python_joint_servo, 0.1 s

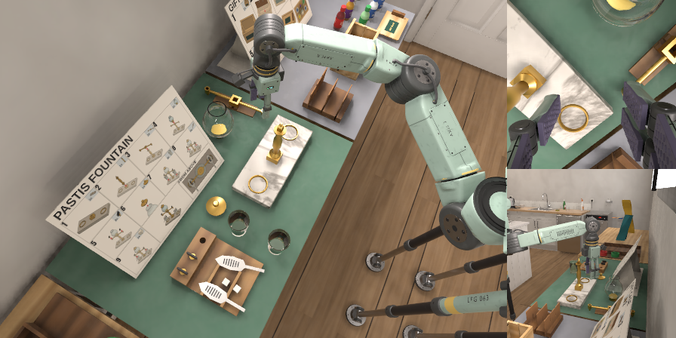R joints 52 108 -84 69 -75 102 -19, 804 -166 170, 0 0 -100, 62 -79 0, 58. Torso joints 618. Base. Camera 660 408 961, 11 -42 -90, -94 -34 4
arm.servo_j([0.911, 1.885, -1.466, 1.197, -1.311, 1.780, -0.335])
arm.gripper.move(0.058)
torso.move(0.618)
base.move(0.000, 0.000, 0.000)

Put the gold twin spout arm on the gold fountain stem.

base.move(0.023, -0.008, -0.001)
